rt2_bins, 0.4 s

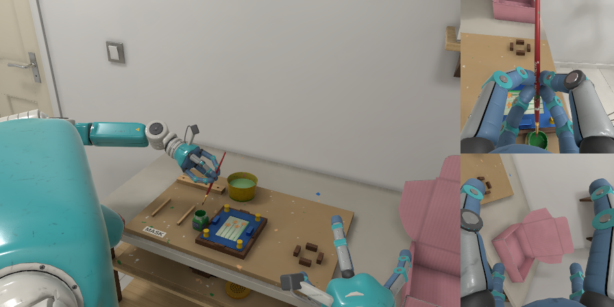R 438 -283 361, 59 78 -22, 78 -48 40, 126, tips 0 -73 123, 72 0 123, 0 72 123, -72 0 123. L 451 274 195, 48 -83 -30, -37 -50 79, 9, tips 0 11 122, 11 0 122, 0 -12 122, -11 0 122. Base. Camera 104 -590 771, 37 80 -48, 91 -41 1

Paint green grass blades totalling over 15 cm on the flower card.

0 128 128 128 128 128 128 0 128 128 128 128 128 128 128 128 128 128 128 128 126 132 124 119 123 129 255 128 128 128 128 128 128 128 128 128 128 128 128 128 128 128
